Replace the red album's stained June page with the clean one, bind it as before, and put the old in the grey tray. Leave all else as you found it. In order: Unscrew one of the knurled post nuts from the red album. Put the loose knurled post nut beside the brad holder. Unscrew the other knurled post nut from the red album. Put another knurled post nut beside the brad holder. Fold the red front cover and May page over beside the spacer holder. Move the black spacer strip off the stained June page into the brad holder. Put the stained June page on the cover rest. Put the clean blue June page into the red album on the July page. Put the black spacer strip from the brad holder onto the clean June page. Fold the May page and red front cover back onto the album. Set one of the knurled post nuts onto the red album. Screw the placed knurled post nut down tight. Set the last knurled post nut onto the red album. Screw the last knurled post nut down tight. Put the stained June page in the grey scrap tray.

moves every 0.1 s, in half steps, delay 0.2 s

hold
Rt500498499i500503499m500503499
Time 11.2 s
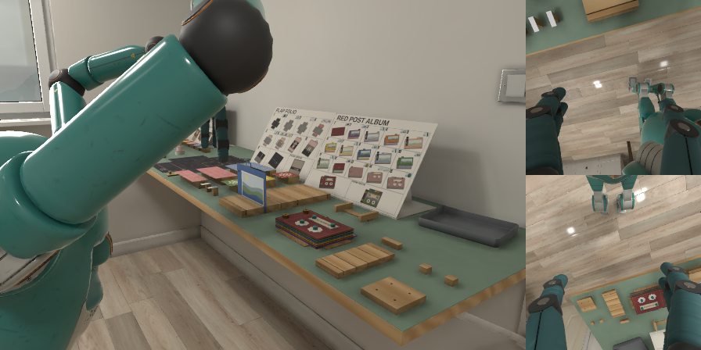C514 R479530422500600500474500597126t500425646i512574647m488574647e490492351 L433540507501600500527500404126t500575645i512426647m488426647e363503523

Rt500490494i500510495m500510495
Rt500481487i500520488m500520488
Rt500477483i500524485m500524485
Rt500482485i500519486m500519486
hold
Rt500496496
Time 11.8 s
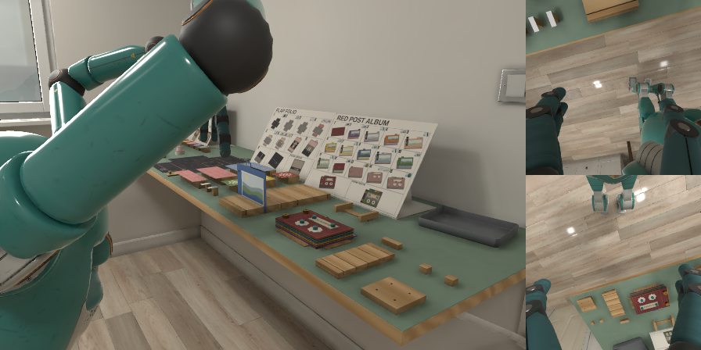C514 R479530422500600500474500597126t500404631i512596634m488596634e490492351 L433540507501600500527500404126t500575645i512426647m488426647e363503523

Rt500499499
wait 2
R502502504503500500500
R505502506504500498500
R507504510507500498500
R511506516510500497500e500500493
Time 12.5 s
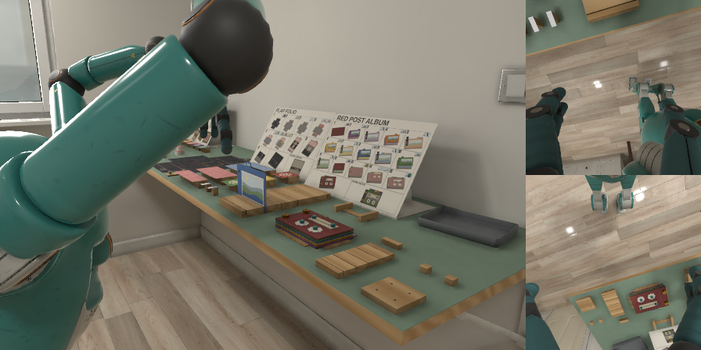C514 R479530423500600501474499597126t500398626i512600630m488600630e490492351 L433540507501600500527500404126t500575645i512426647m488426647e363503523

R515508519512500497500e500500493
R517508523515498497500e502502491
R521508529518498493500e503504490
R526508532522498491500e502504487
R529508535522496491500e504506485
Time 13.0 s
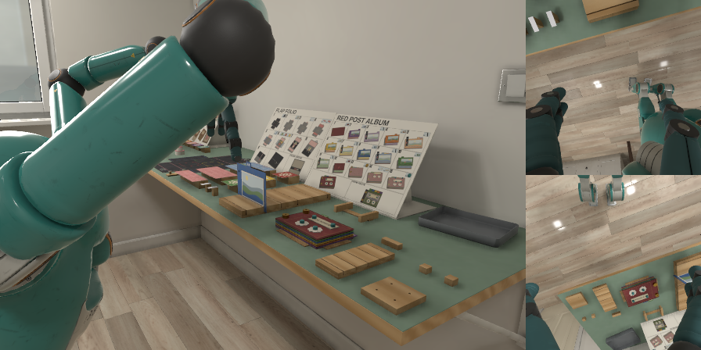C514 R483532428504599512473489596126t500398626i512600630m488600630e491493349 L433540507501600500527500404126t500575645i512426647m488426647e363503523

R532506537524494491500e504506485
R535502539527494488500e503506482
R537500541529494485500e503506480
R539498542531490483500e504508478
R540494543532488481500e504508478
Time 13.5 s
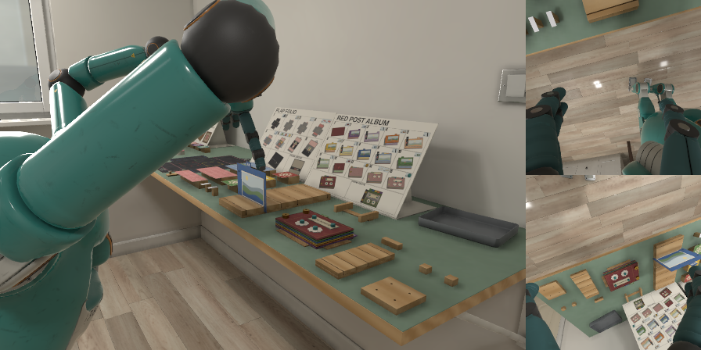C514 R492534439512593534467471590126t500398625i512600630m488600630e492494346 L433540507501600500527500404126t500575645i512426647m488426647e363503523

R539490542534488478500e504508475
R537484541535486477500e504510475
R535480537535482477500e502510474
R532478534535480474500e502510474
R524474531536478469500e503512472
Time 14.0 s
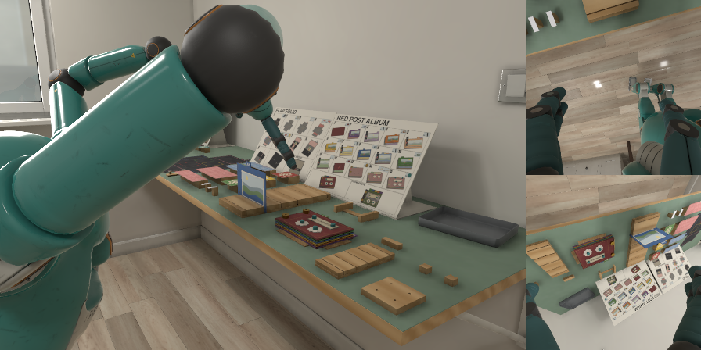C514 R503530451523574563449454572126t500398625i512600630m488600630e493496340 L433540507501600500527500404126t500575645i512426647m488426647e363503523

R517470528536476469500e502512471
R509468522536472469500e502512471
R498466516535470467500e502512471
R486464512537470468500e502514474
R470458510539468472500e503516480
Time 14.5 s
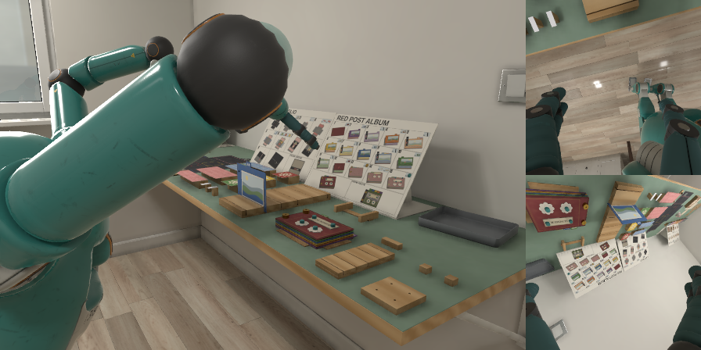C514 R508522459521543588421454541126t500398625i512600630m488600630e493499333 L433540507501600500527500404126t500575645i512426647m488426647e363503523

R452450511540464480500e505516486
R432444511539460495500e504512498
R417442507535458507500e508510506
R412446501525456514500e508508509
R410454492513452515500e506504512
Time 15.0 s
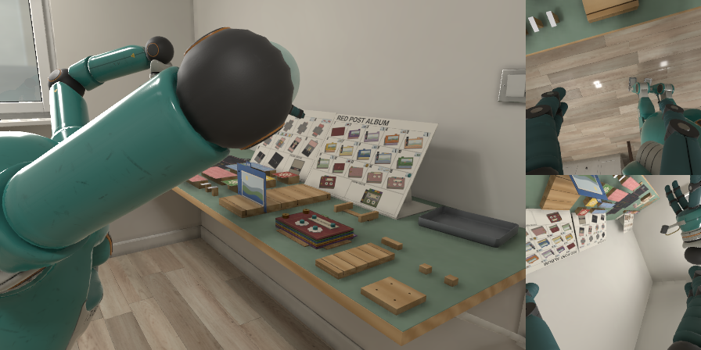C514 R494508462494506600408461497126t500398625i512600630m488600630e494502329 L433540507501600500527500404126t500575645i512426647m488426647e363503523

R412468483503452515500e504502511
R414482475493452515500e503502510
R420496469486454512500e503500510
R425510466478456509500e502498511
R433522462469460504500e502498511
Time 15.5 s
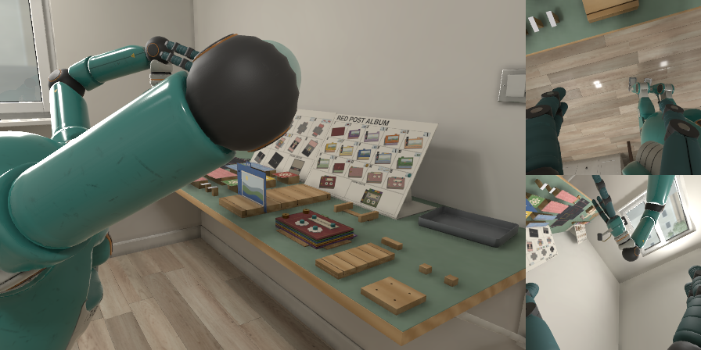C514 R469499458452497588425449457126t500398625i512600630m488600630e495503331 L433540507500600500527500404126t500575645i512426647m488426647e363503523

R444534458460464500500e502498511
R458546456455470496500e500496510
R471554455450476492500e500496510
R484558458447484490500e502498511
R499560459445492486500e502498511
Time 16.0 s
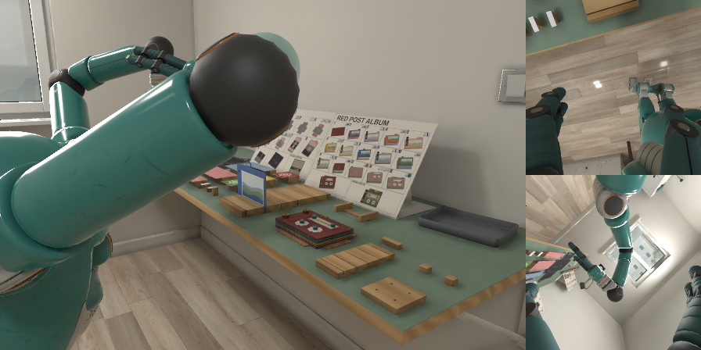C514 R453509446426523564441432456126t500398625i512600630m488600630e496503334 L433540507501600500527500404126t500575645i512426647m488426647e363503523

R509560459443498482500e500496510
R520558460445506480500e500496510
R531554463447512477500e500496510
R539550465448516476500e500496510
R544544468454522475500e500498510
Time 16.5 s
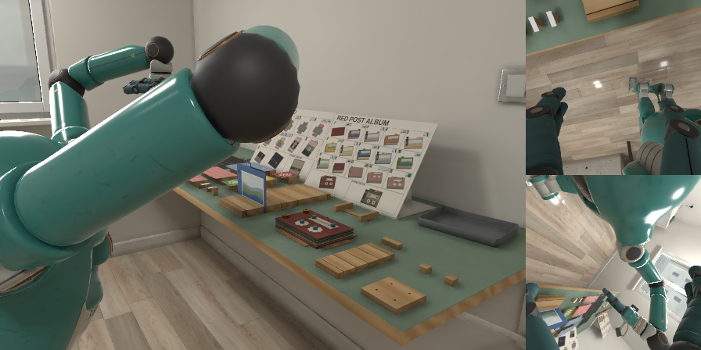C514 R455526434432561541431428492126t500398625i512600630m488600630e496502336 L433540507501600500527500404126t500575645i512426647m488426647e363503523

R549538469457526474500e500498507
R553532470459528474500e500496507
R553524473464530475500e500496507
R552520474468532473500e500498507
R551516476472534474500e500498507
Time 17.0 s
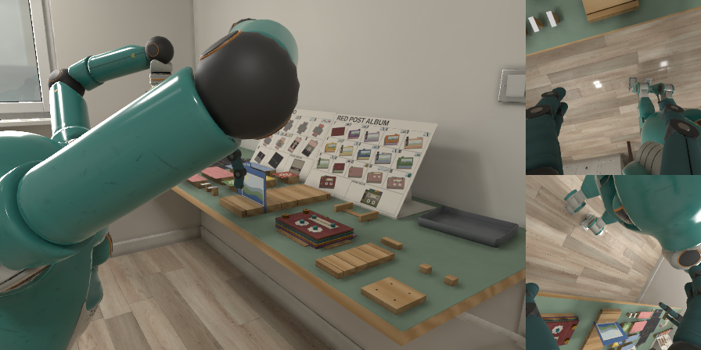C514 R469537424457587522421451536126t500398625i512600630m488600630e496502338 L433540507501600500527500404126t500575645i512426647m488426647e363503523

R548508476475532476500e499498504
R544504478479530479500e499498504
R542502481483528479500e499498504
R538500483486526482500e500498503
R532500484488524483500e500500503
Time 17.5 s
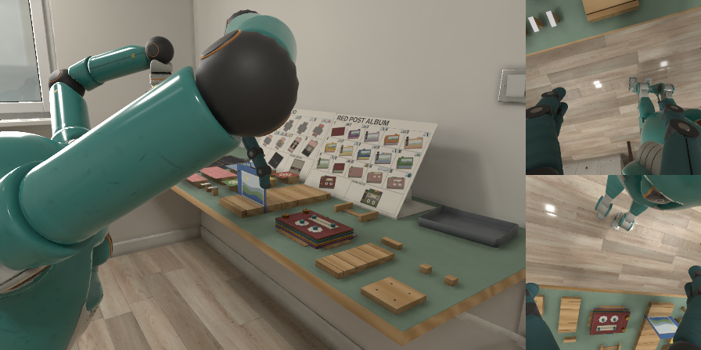C514 R483540417482598509429481568126t500398625i512600630m488600630e496502339 L433540507501600500527500404126t500575645i512426647m488426647e363504523

R528498486491522486500e500500503
R523496490492518487500e500500503
R519496492494514491500
R512500494495510494500
R508500496498506496500
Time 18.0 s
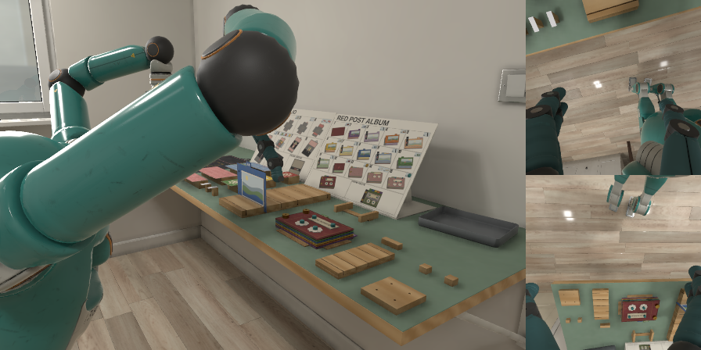C514 R491539413497600501443497582126t500398625i512600630m488600630e496501340 L433540507501600500527500404126t500575645i512426647m488426647e363503523

R504500498500502497500
hold
hold
hold
B504502502
B512505508
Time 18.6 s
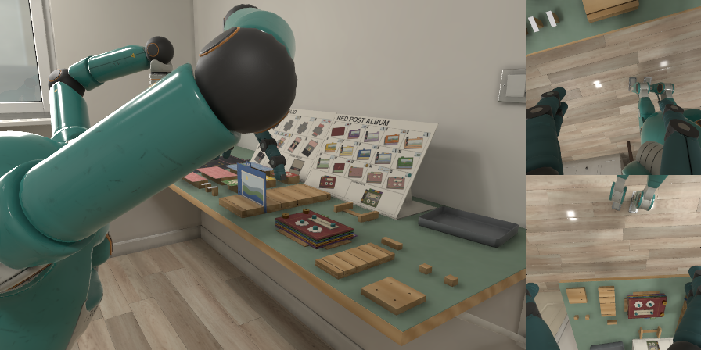C514 R493539412500600500447500585126t500398625i512600630m488600630e496501340 L433540507501600500527500404126t500575645i512426647m488426647e363503523

B522510515
B533516522
B542520528
B548524533
B553526536
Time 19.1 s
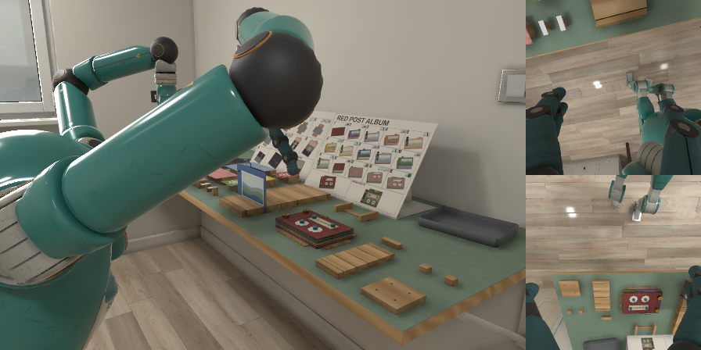C514 R499539423500600500443500582126t500398625i512600630m488600630e505501351 L435540515501600500531500405126t500575645i512426647m488426647e365503528

R499500502 B556528538
B558529539
B557528539
B554527537
B549524534
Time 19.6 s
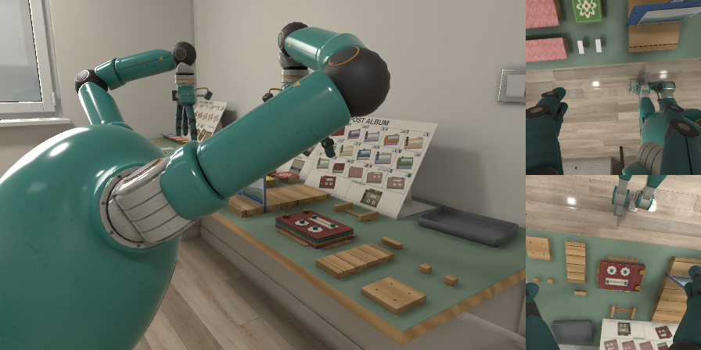C514 R519539461500600500432500574126t500398625i512600630m488600630e534501391 L443540544501600500544500410126t500575645i512426647m488426647e371503546

B542521529
B534517523
B525512517
B515506511
hold
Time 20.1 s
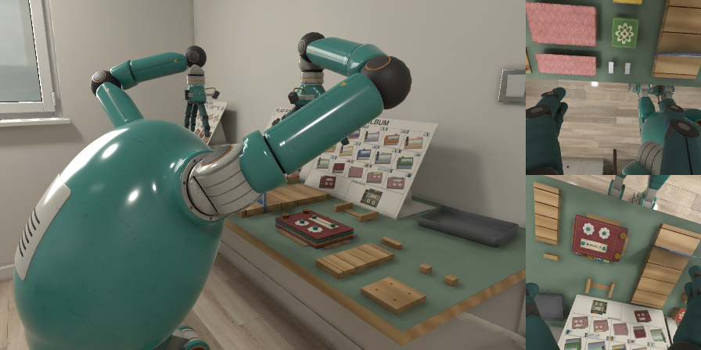C514 R531539497500600500424500565126t500398625i512600630m488600630e555501428 L446540570500600500554500416126t500575645i512426647m488426647e374503563

hold
hold
hold
hold
hold
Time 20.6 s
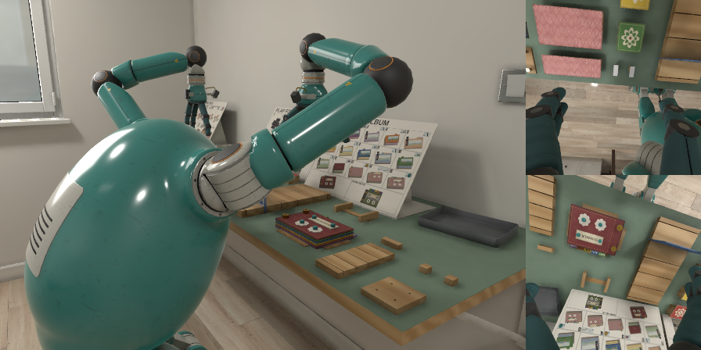C514 R532539501500600500423500563126t500398625i512600630m488600630e557501433 L445540572501600500556500417126t500575645i512426647m488426647e374503565

hold
R500506500t500502501i500498501m500498501 L504504498494484508500t500498500i500502500m500502500
R501514498t500510509i500489507m500489507 L509508494487466518500t500490500i500510500m500510500
R502526497t500512510i500487508m500487508 L516514489480456520500t500488500i500512500m500512500
R504536495t500512510i500488508m500488508 L519518485479450517500t500489500i500511500m500511500
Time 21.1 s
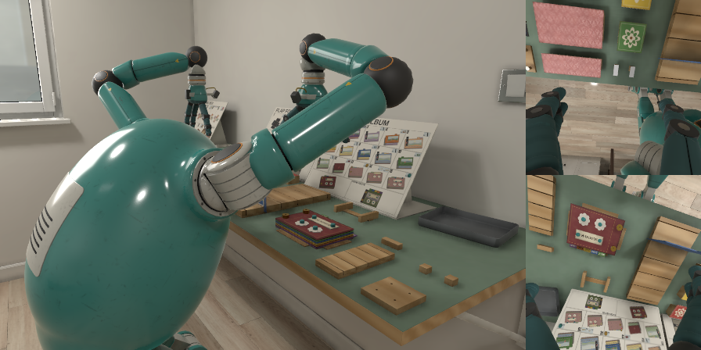C514 R532540501500600500423500563126t500399626i512599631m488599631e558501434 L446540572498600499560500420126t500575646i512427647m488427647e376503565

R504544495500502500500t500511508i500489507m500489507 L523524480481446515500t500492500i500511500m500511500
R502550494t500511508i500488508m500488508 L525528477478446513500t500494500i500511500m500511500e526496515
R501552496t500511507i500488507m500488507 L527528475476446509500t500495500i500511500m500511500e517506518
R500552500t500511505i500488504m500488504 L525528477475446506500t500494500i500511500m500511500e507504510
R499552502500502500500t500510503i500487502m500487502 L524530475475446506500t500493500i500511500m500511500e498514513
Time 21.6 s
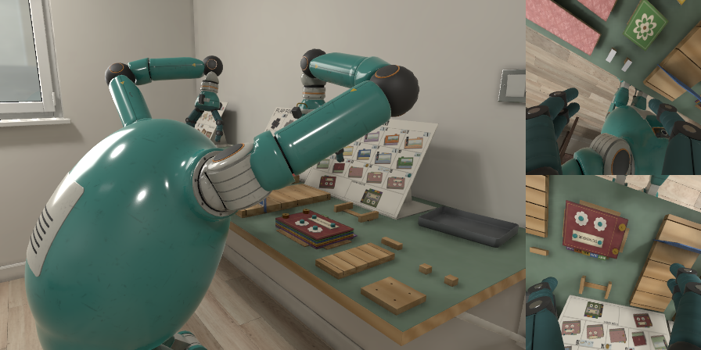C514 R533550500500600500423500564126t500416640i512581642m488581642e560505432 L451546567488596475590500456096t500559646i512445647m488445647e385498569

R499552504t500507501i500488500m500488500 L524530475475446503500t500492500i500504500m500504500e490516507
R498552506t500505501i500488500m500488500 L524528475474446501500t500491500i500505500m500505500e480512497
R496552505t500505500i500489500m500489500 L522528474474446498500t500491500i500504500m500504500e472508487
R496554505500502500500t500510500i500488500m500488500 L520526477475446493500t500500499i500501500m500501500e464506478
R496552505t500510500i500488500m500488500 L517522481478448493500t500496499i500506499m500506499e461506473
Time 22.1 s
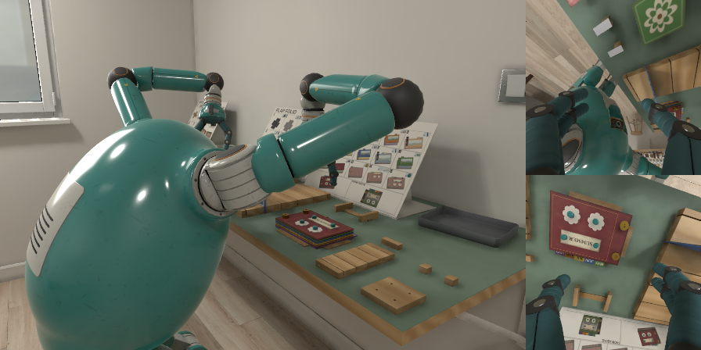C514 R533565501500600500424500565114t500430645i512561647m488561647e563511432 L458553559503586450600500507074t500548646i512457647m488457647e384501571

R498546503t500510500i500488500m500488500 L512516484486452495500t500498500i500502500m500502500e460506467
R502540501t500509500i500488500m500488500 L506510489495462496500t500495500i500501500m500501500e461508468
R500528500t500509500i500488500m500488500 L502504494501478498500t500490499i500507499m500507499e476506482
R500516500t500510500i500488500m500488500 Lt500498500i500499500m500499500
R500508500t500510500i500488500m500488500 L500500500500500500500
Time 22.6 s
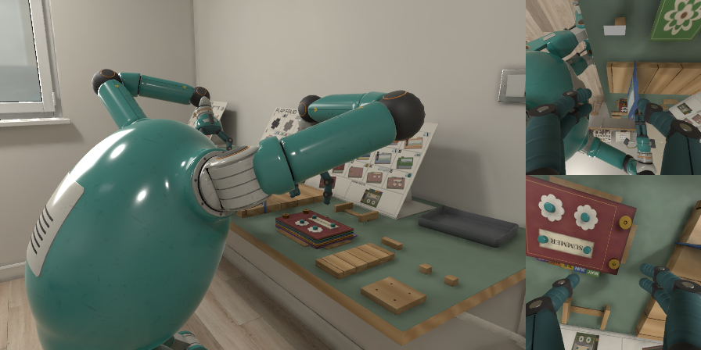C514 R532578501500600500424500565082t500444646i512543647m488543647e565517434 L463558554533576444586500551063t500542646i512462647m488462647e374503564

R500504500t500510500i500488500m500488500
Rt500510500i500495500m500495500 L500500500
Rt500511500i500495500m500495500
Rt500512500i500496500m500496500
Rt500512500i500497500m500497500
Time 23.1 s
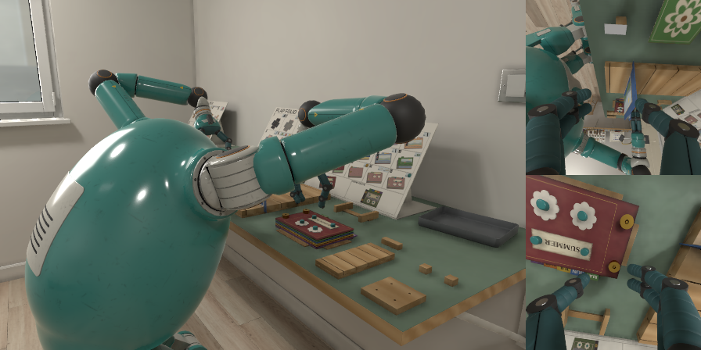C514 R532580501500600500424500565050t500459646i512527647m488527647e565518434 L463559554534577446585500553061t500540646i512461647m488461647e373503563

Rt500503499i500496499m500496499
Rt500511496i500491497m500491497
Rt500505500i500497500m500497500
R500504500500502500500t500503501
R498510499500504500500t500501501
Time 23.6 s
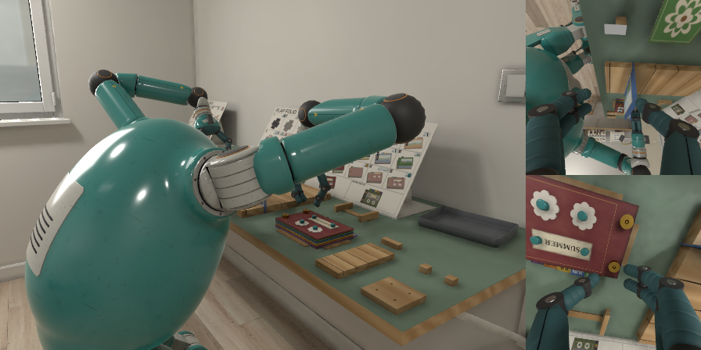C514 R532580501500600500424500565030t500473645i512520646m488520646e565518434 L463559554534577446585500553061t500540646i512461647m488461647e373503563

R495518496500504500500t500504499i500497499m500497499
R494522495500504500500t500510497i500492498m500492498
R495518496500504500500t500501500i500499500m500499500
R497512498500504500500i500503501m500503501
R498506499500504500500t500496502
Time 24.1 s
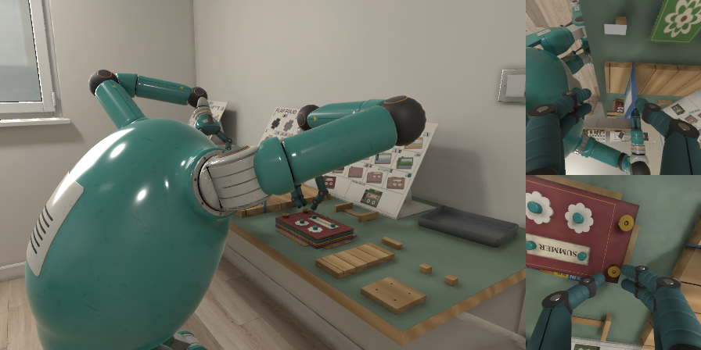C514 R531584501500600500426500567018t500481644i512517645m488517645e566519435 L463559554534577446585500553061t500540646i512461647m488461647e373503563

hold
hold
R501500498500498500500t500504500i500496500m500496500
R501502498500496500500t500505500
R500502500500494500500t500505500i500496500m500496500
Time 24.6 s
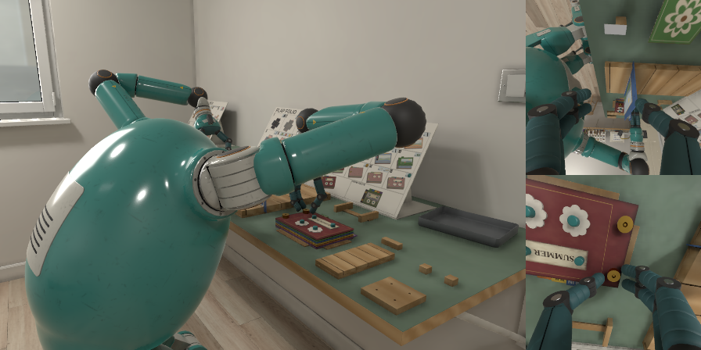C514 R531585500500600500428500569023t500479645i512519646m488519646e566520435 L463559554534577446585500553061t500540646i512461647m488461647e373503563

Rt500505500i500496500m500496500
R500500500500496500500t500505500i500496500m500496500
R500500500500494500500t500501500i500495500m500495500
R500500500500492500500t500499500i500495500m500495500
R500500500500486500500t500502499i500499500m500499500
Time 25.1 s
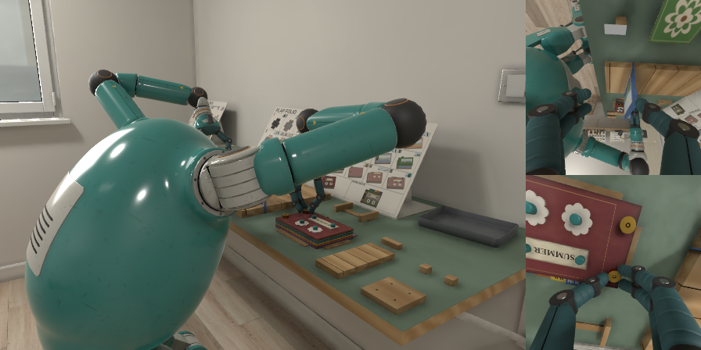C514 R531586500500600500425500566011t500485646i512514646m488513646e566520435 L463559554534577446585500553061t500540646i512461647m488461647e373503563

R500500500500450500500t500507498i500498499m500498499
R500500500501412498500t500511496i500495497m500496497 L500500500
R500500500501394498500t500512495i500492496m500494497e502508501
R500500500501390498500m500493497
R500500500501392498500i500492497
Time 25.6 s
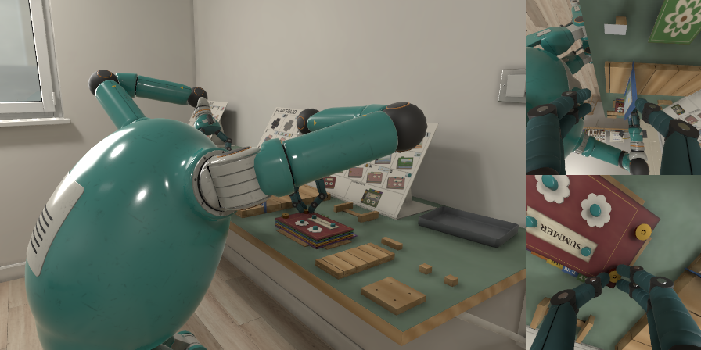C514 R531585500500600500406500533007t500487645i512512647m488511646e567522435 L463559554534577446585500553061t500540646i512461647m488461647e373503563

R500502500500392497500t500505498i500496499m500496499
R500502500500390497500t500504499i500497499m500497499
R500502497498390499500e503514502
R500502497500392500500
R501502498501392498500
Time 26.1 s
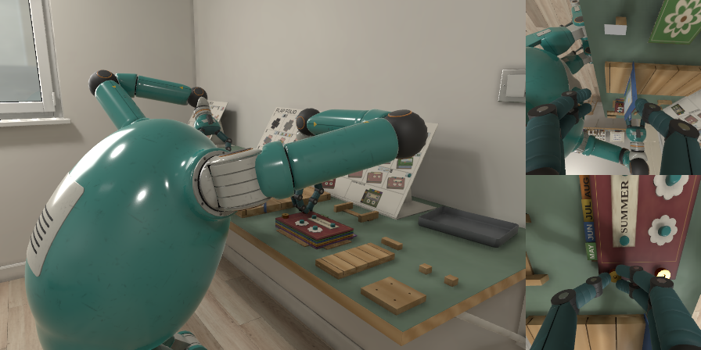C514 R531585501500600500423500436006t500488645i512511646m488511646e568526435 L463559554534577446585500553061t500540646i512461647m488461647e373503563

R501502498501390498500e503512500
R501502498500390497500
R501504498500392497500
R502504497500392497500e503512500
R504502498501390498500
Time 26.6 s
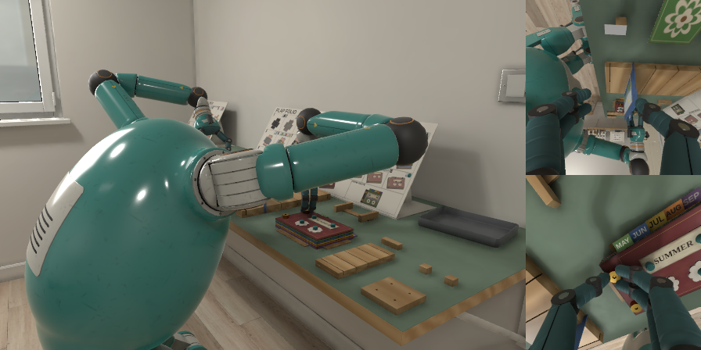C514 R530585501500600500515500401006t500487646i512510646m488510646e568529436 L463559554534577446585500553061t500540646i512461647m488461647e373503563

R504504498500390497500t500506498i500499500m500499500
R504504498500392497500e503510502
R504504498500392497500t500507497
R504504498500392497500
R504504498500392497500
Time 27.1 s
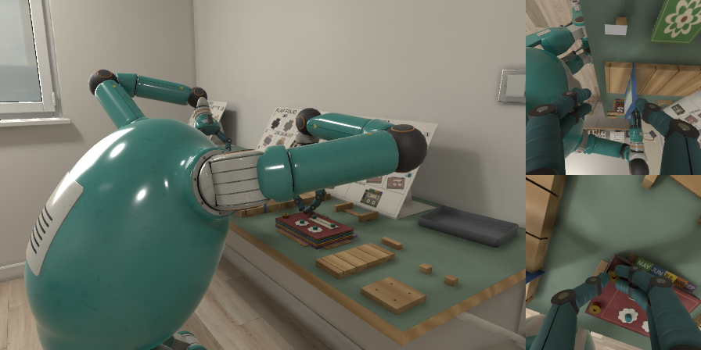C514 R530585500500600500593500462006t500486646i512510646m488510646e569533436 L463559554534577446585500553061t500540646i512461647m488461647e373503563

R504504498500390500500e501510498
R506504499500390500500
R504504501500392497500
R504504501500392497500
R504504501501392498500
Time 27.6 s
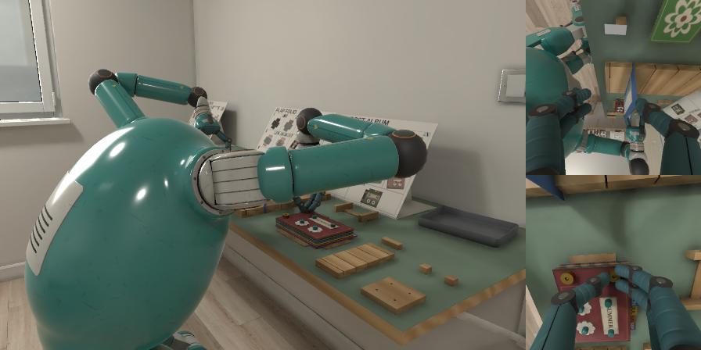C514 R530585500499600500580500560006t500487645i512510646m488510646e569536437 L463559554534577446585500553061t500540646i512461647m488461647e373503563

R504504501501392498500e501506498
R502504501501390498500
R502504501501398498500
R503504502501438498500
R500504503500478500500
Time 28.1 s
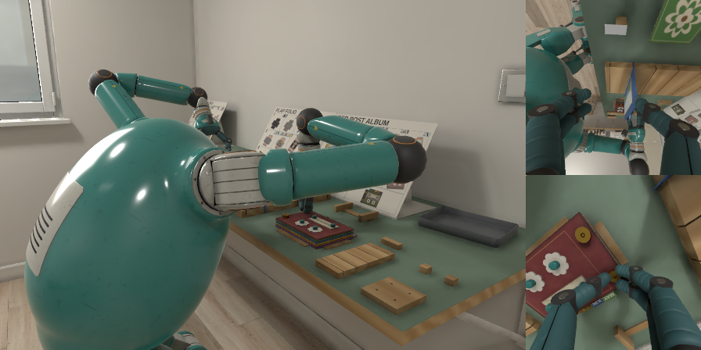C514 R530585500500600500489500599006t500488645i512511646m488510646e569539437 L463559554534577446585500553061t500540646i512461647m488461647e373503563

R500504503
hold
Rt500504499
Rt500501500i500499500m500499500
R500502503500504500500t500499500i500501500m500501500
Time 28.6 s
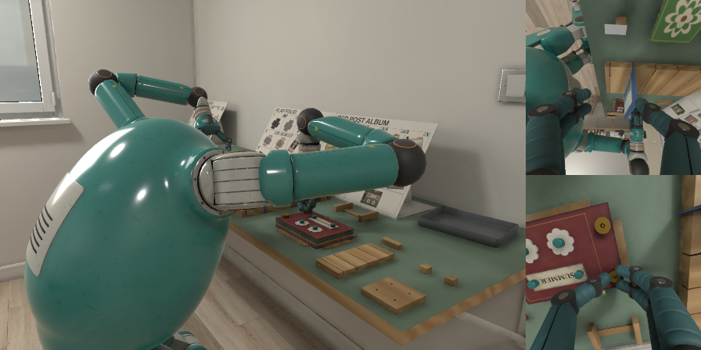C514 R531585500500600500462500592006t500487645i512511646m488510646e570540437 L463559554534577446585500553061t500540646i512461647m488461647e373503563

R502502501500506500500t500498500i500502500m500502500
R502500501500516500500t500497499i500504500m500504500
R500500500500552500500t500496499i500505500m500505500
R499500502500590500500t500494500i500508500m500507500
R499500502499606502500e500482497
R500500500499608502500i500504501m500504501
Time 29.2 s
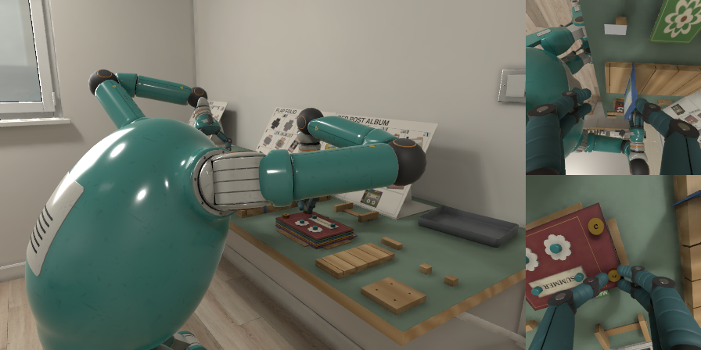C514 R531585500500600500480500598013t500484645i512514646m488514646e569540437 L463559554534577446585500553061t500540646i512461647m488461647e373503563

R500498500500608500500
R500500500500608500500
R500500500500610503500
R500500500500610503500
R500500500499608502500e498482499
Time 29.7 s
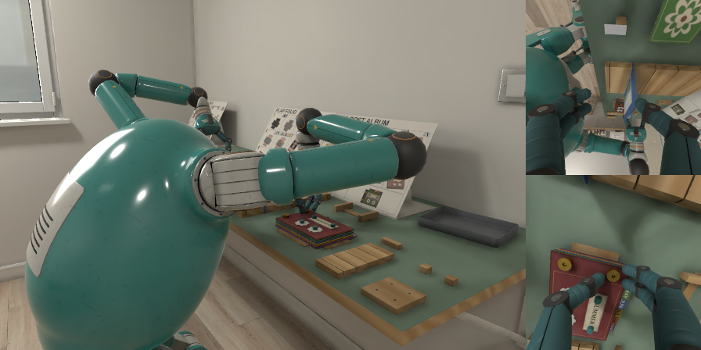C514 R531585500501600500573500569023t500479645i512520647m488520647e569536437 L463559554534577446585500553061t500540646i512461647m488461647e373503563

R500500500499608502500
R500498500500608500500
R500500500500608500500
R500500500499610502500
R500500500500610503500e498486496
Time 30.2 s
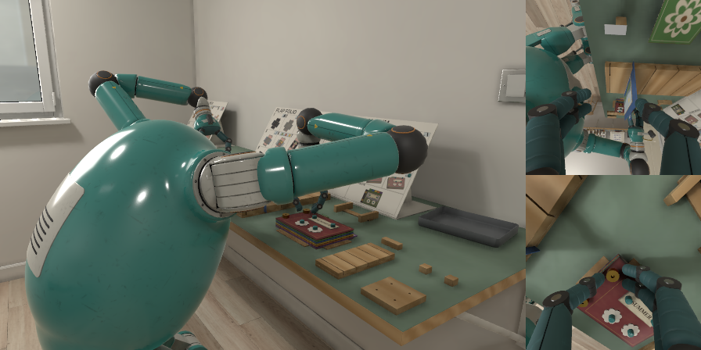C514 R531585500500600500596500473024t500479645i512520647m488520647e569533436 L463559554534577446585500553061t500540646i512461647m488461647e373504563

R500500500500608500500
R500500500499608502500
R500502500499608502500e497482498
R500500500500610500500
R500500500500608500500
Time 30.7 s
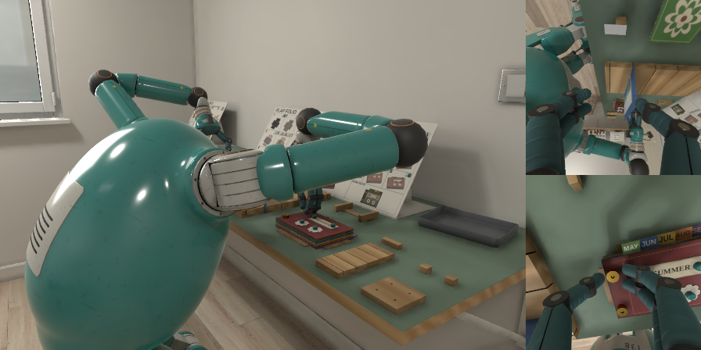C514 R531585500500600500527500404024t500479645i512520647m488520647e568530436 L463559554534577446585500553061t500540646i512461647m488461647e373503563

R500500500500608503500
R500500500500608503500
R500500500499608502500e496482499
R500500500499610502500
R499498502499610502500
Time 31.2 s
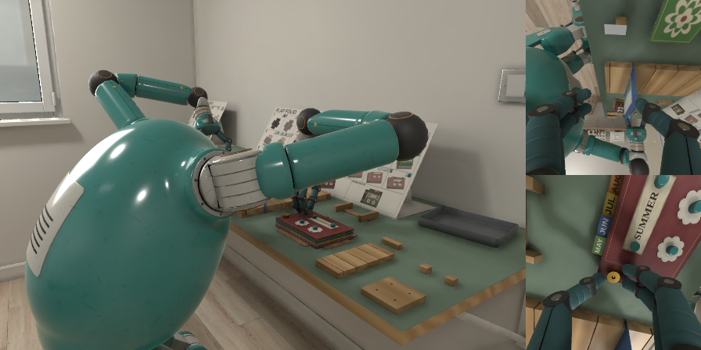C514 R531585500500600500431500428024t500479645i512520647m488520647e568526435 L463559554534577446585500553061t500540646i512461647m488461647e373503563

R500500500499608502500
R500500500500608500500
R500500500500608500500e495480496
R500500500500602503500
R500500500500564503500
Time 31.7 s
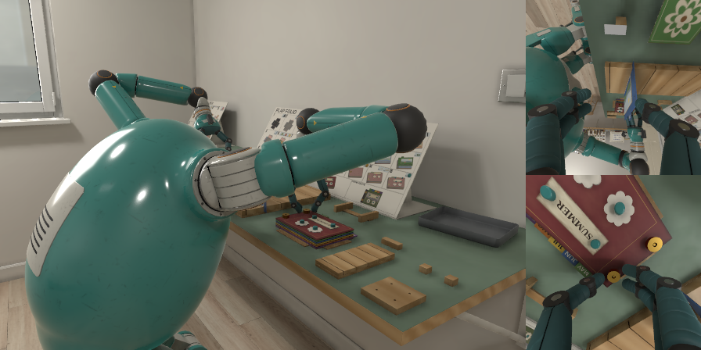C514 R531585500500600500402500522024t500479645i512520647m488520647e567522435 L463559554534577446585500553061t500540646i512461647m488461647e373503563

R500500500500522500500
hold
hold
R500502500500498500500t500503500i500495500m500495500
R500504500500496500500t500504501i500494500
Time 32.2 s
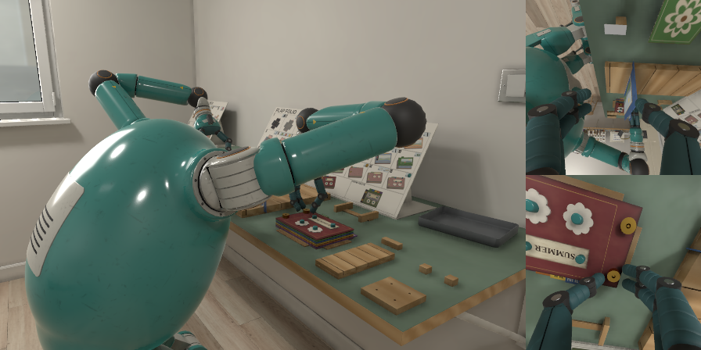C514 R531585500500600500424500565024t500479645i512520647m488520647e566519435 L463559554534577446585500553061t500540646i512461647m488461647e373503563

R500504500500494500500t500504501i500494500m500494500
R500502500500494500500t500505500i500494500m500494500
R500500500500496500500t500506500i500494500m500494500
R500502500500496500500t500502500i500494500m500494500
R500502500500494500500t500502499i500498499m500498499
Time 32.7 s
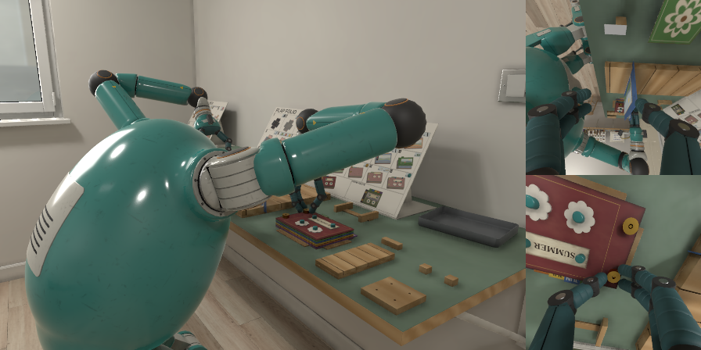C514 R531586500500600500422500562013t500483646i512514647m488513647e566520435 L463559554534577446585500553061t500540646i512461647m488461647e373503563

R500502500500484500500t500506497i500496498m500496498
R500502500500450500500t500511495i500494496m500493496
R500500500500412500500t500512495i500492496m500492496e503508500
R500500500501396498500
R500500500501392498500
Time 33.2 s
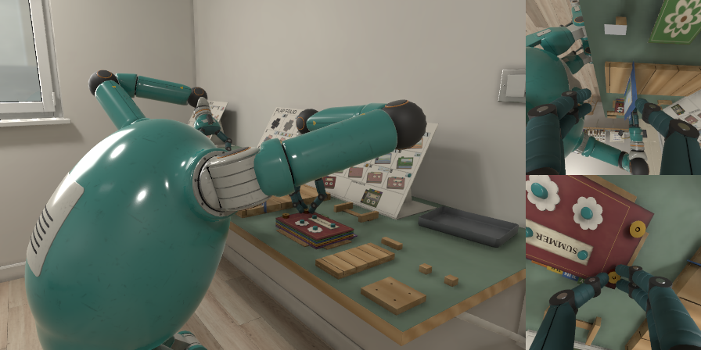C514 R531586500500600500411500546008t500485645i512511647m488510647e567521435 L463559554534577446585500553061t500540646i512461647m488461647e373503563

R500500500501392498500
R500500500501392498500e502514504
R500500500500392497500
R500500500500392497500
R501500498501392498500e502512501
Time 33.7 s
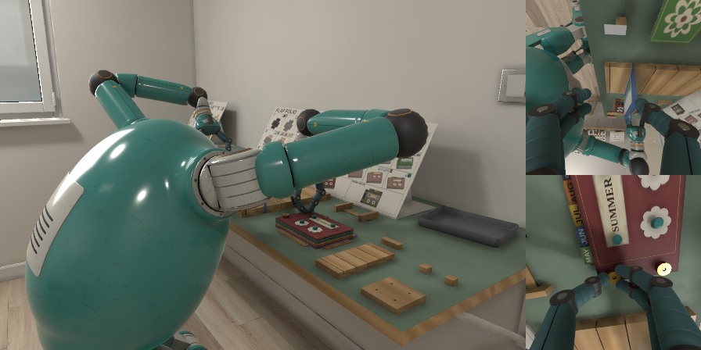C514 R531586500500600500414500450007t500486645i512510646m488510646e568525435 L463559554534577446585500553061t500540646i512461647m488461647e373503563

R501500498501392498500
R501500498500392497500
R501500498500392497500e502508501
R501500498500392500500
R502500497500392500500
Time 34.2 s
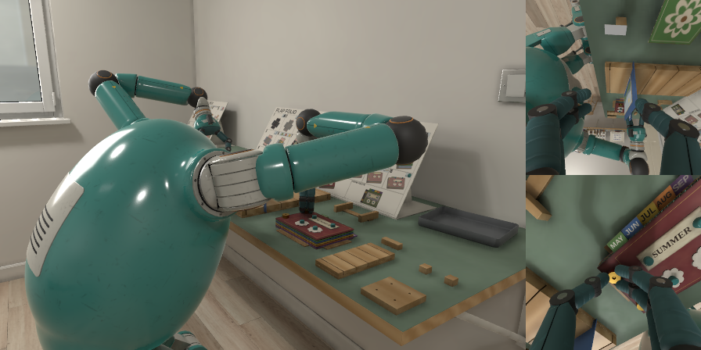C514 R530586501500600500498500400007t500486645i512510646m488510646e568529436 L463559554534577446585500553061t500540646i512461647m488461647e373503563

R502500497500392497500
R502500497500392497500e502508501
R503500500501392498500
R503502500501392498500
R504502498501392498500
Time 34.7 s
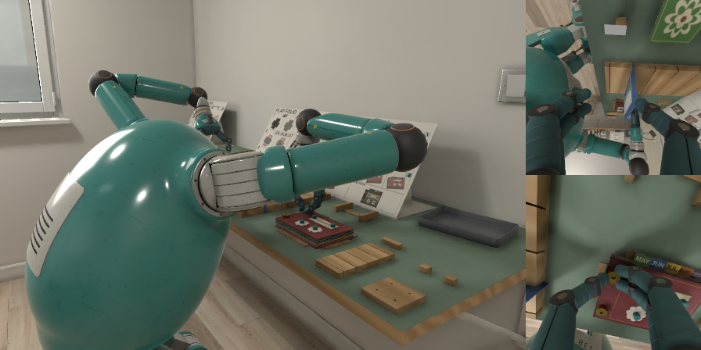C514 R530586500500600500584500446007t500486645i512510646m488510646e569532436 L463559554534577446585500553061t500540646i512461647m488461647e373503563

R503500500500392497500e500506503
R503500500500394497500
R503500500501392498500
R503500500501392498500
R503500500501392498500e501508498
